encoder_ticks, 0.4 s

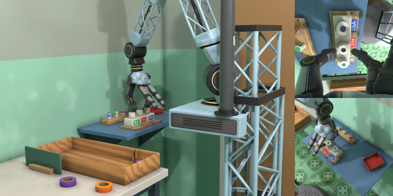R joints -34 16 -38 134 16 38 168, 486 4 92, -6 1 -100, -100 6 6, 41, tips 0 -33 176, 30 124 157, 0 31 177, -30 122 160. Torso joints 462. Base. Camera -644 1536 444, 57 -81 -16, -82 -57 -2
1659,2227,1621,3570,2227,2484,3964,41,0,-33,176,30,124,157,0,31,177,-30,122,160,462,0,0,2048

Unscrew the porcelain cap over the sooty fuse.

1656,2253,1613,3577,2267,2461,3925,33,0,-28,175,30,125,156,0,27,178,-30,124,157,462,0,0,2048
